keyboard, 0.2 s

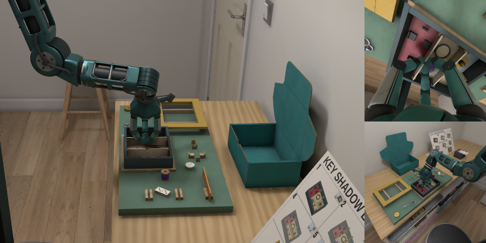R -77 743 1328, 1 100 6, 9 6 -99, 0, tips 0 -11 153, 6 3 151, -6 4 152. Base. Camera 803, 2 45 89, 100 -5 0

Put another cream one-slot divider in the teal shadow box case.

> f3
